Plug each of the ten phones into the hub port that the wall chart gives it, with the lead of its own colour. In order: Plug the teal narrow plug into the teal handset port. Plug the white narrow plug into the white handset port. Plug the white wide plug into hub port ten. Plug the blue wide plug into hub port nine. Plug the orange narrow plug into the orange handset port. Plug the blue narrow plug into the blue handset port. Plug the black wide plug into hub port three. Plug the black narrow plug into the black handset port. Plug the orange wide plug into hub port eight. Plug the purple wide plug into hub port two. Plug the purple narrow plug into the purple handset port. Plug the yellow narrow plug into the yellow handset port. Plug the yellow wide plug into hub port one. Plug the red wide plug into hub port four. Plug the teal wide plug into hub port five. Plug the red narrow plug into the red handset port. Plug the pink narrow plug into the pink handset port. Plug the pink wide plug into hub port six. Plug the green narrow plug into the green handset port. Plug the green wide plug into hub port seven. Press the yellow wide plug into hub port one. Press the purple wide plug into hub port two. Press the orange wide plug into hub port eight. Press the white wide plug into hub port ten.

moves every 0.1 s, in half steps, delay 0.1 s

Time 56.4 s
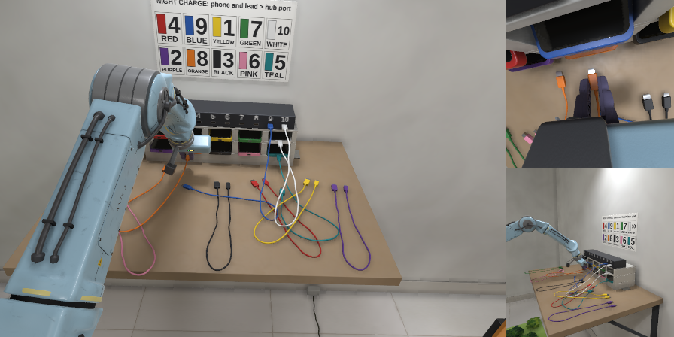C535 R458641466499588547600501499011e457555372

hold
hold
hold
R503500510
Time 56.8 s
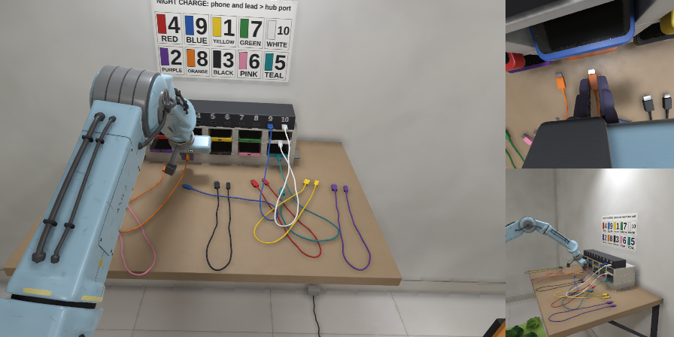C535 R458641467499588547600501499011e457556372

R504502518497500500500
R503502520
R501500516500500500500
R499498514
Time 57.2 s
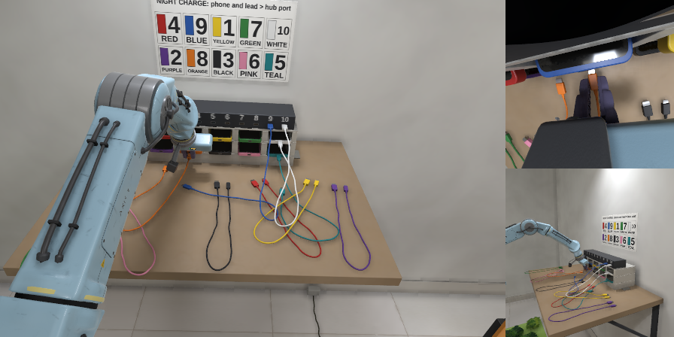C535 R458641470499589546600501499011e457559374

R499500514
R501500516
R499500517
hold
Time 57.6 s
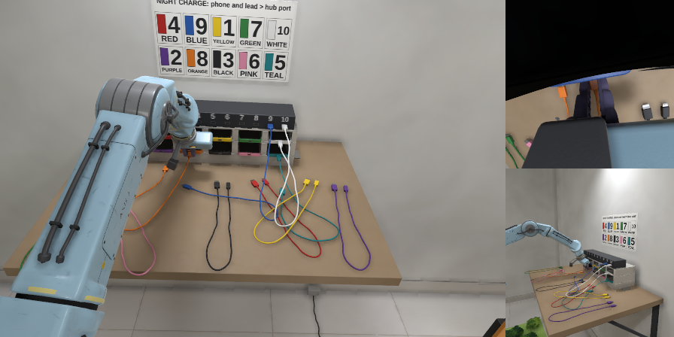C535 R458641472499589545600501499011e457562375

R500500510
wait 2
R501500506
R500500500503500500510
R500500500503500500508
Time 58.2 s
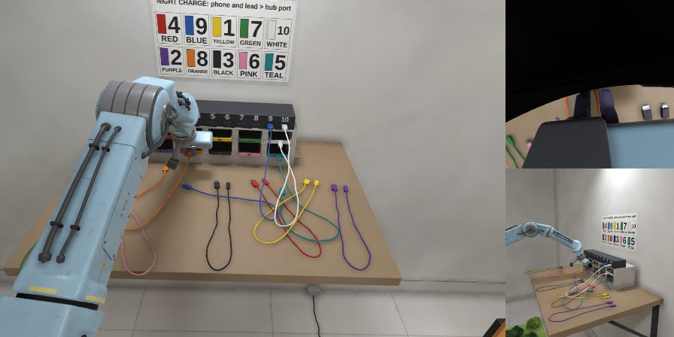C535 R458641472499589545600501499011e457563375

hold
hold
R501498498
R499488492
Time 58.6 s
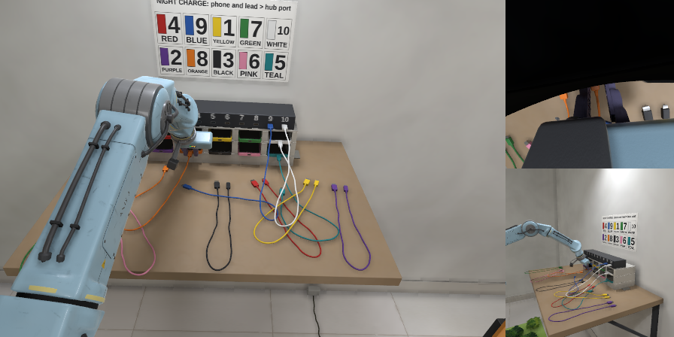C535 R458641473500589546600501499019e457562375

R497478485500498500500
R498468476497494500500
R506468469494486501500
R514476463491472498500
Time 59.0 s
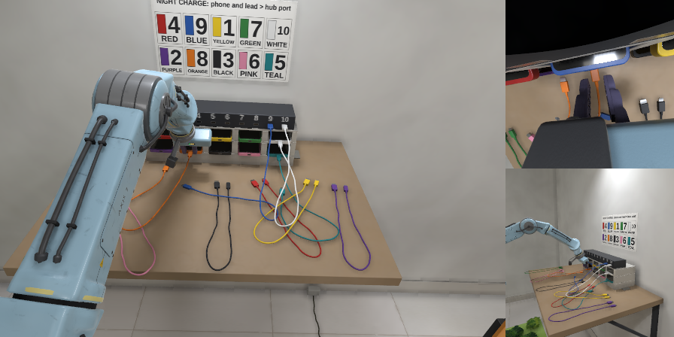C535 R458638470499589546600501500019e457557372

R520486460487458497500
R525492458482450497500
R526494457484448495500
R524494455485448493500
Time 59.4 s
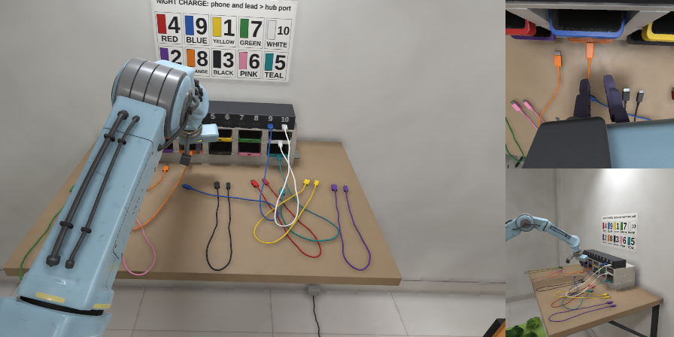C535 R462633461489593535596501529019e468553368

R525492454485448491500
R525492454486448489500
R524494455486448489500
R523494460487454490500
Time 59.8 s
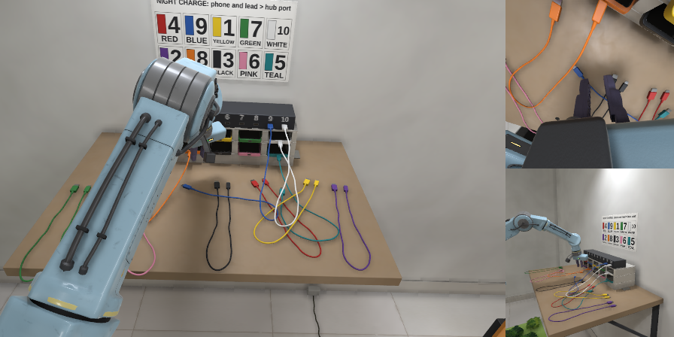C535 R467631451484597519577500564019e475552365

R518494466492462491500
R511496476495474494500
R505498486496484495500
R504500495
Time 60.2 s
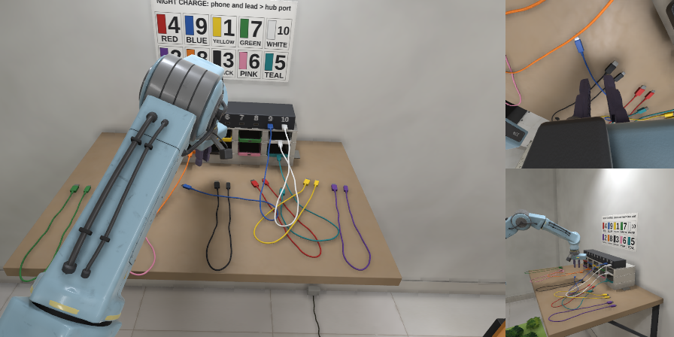C535 R471630443486599509555501583019e478550363

R501500498
hold
hold
hold
R497506498504498508500
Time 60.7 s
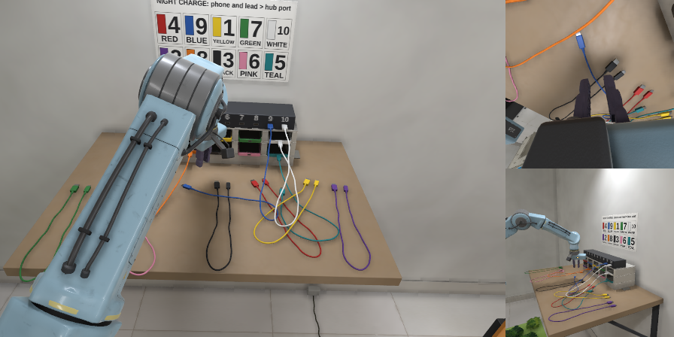C535 R471630442487599507553501585019e478550363

R492514494511496519500
R487524487517494531500
R481530485521494539500
R479538491518496532500
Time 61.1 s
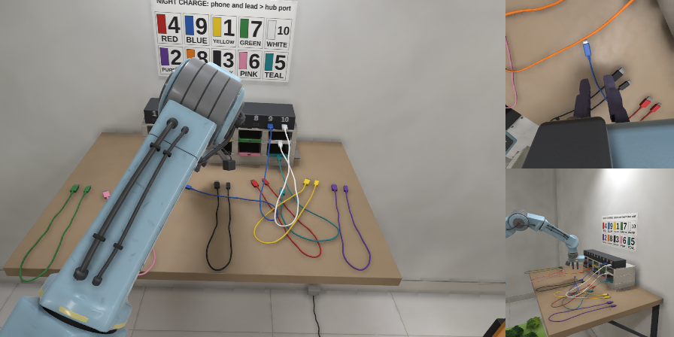C535 R469634441471594516550501587019e485550360

R476546502511498521500
R469558511506498512500
R469564514502500504500
R476554512
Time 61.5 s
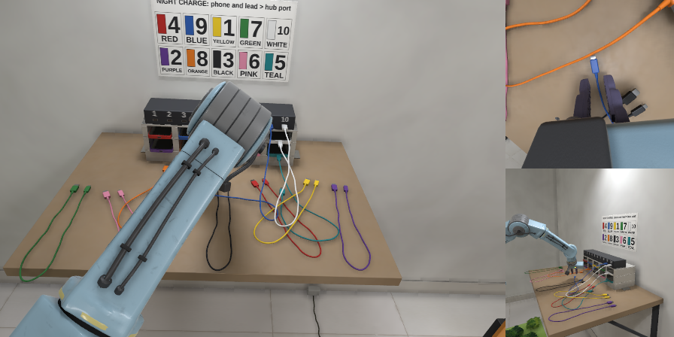C535 R463645442458588522548501588019e494558360

R484534508
R492520504
R496510502
hold
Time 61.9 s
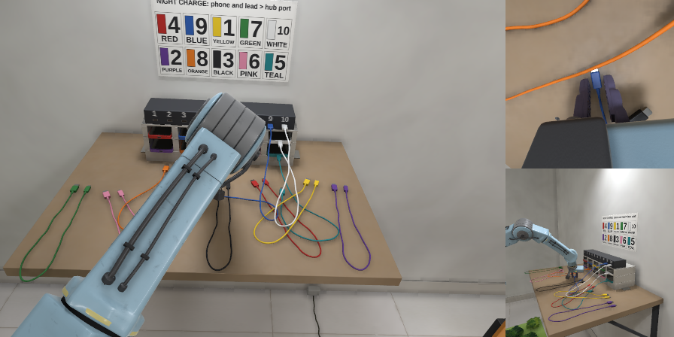C535 R460651443458588522548501588019e493563364

R497506500500500500481
hold
hold
hold
